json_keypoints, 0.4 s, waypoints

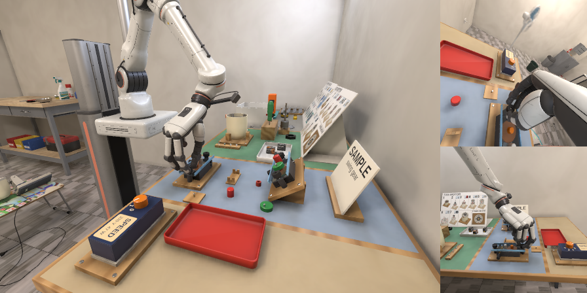R 488 -295 69, 0 0 -100, -45 -89 0, 15, tips 19 47 177, 35 82 178, 7 84 177, -14 60 82, -31 59 74. Base. Camera 774 -805 340, -31 89 -34, 95 32 -3
{"arm": {"points": [487.9, -294.6, 189.0, 495.8, -279.2, 69.0, 480.3, -310.1, 69.0], "thumb": [18.8, 47.0, 176.7], "index": [35.0, 82.1, 177.8], "middle": [7.0, 83.6, 176.9], "ring": [-14.2, 59.7, 81.8], "little": [-31.1, 58.5, 74.0]}, "base": [0.0, 0.0, 0.000]}

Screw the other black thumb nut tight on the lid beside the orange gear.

{"arm": {"points": [486.9, -293.9, 190.0, 483.4, -285.2, 69.9, 490.1, -304.0, 70.0], "thumb": [21.6, 67.5, 171.3], "index": [32.0, 74.2, 175.8], "middle": [8.1, 78.0, 175.4], "ring": [-14.2, 58.2, 85.6], "little": [-30.1, 56.5, 79.0]}, "base": [-0.1, -0.1, 0.000]}
